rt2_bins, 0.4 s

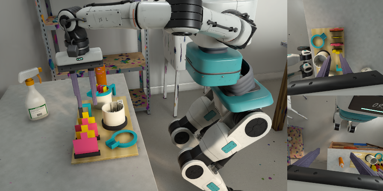R 348 -131 1048, 0 0 -100, 0 100 0, 128. L 549 310 847, -1 0 -100, 99 16 -1, 35. Base. Camera 420 1037 1239, -6 -88 -47, -99 9 -4

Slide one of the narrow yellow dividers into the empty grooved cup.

0 128 128 128 128 128 128 0 135 133 101 129 128 112 185 128 128 128
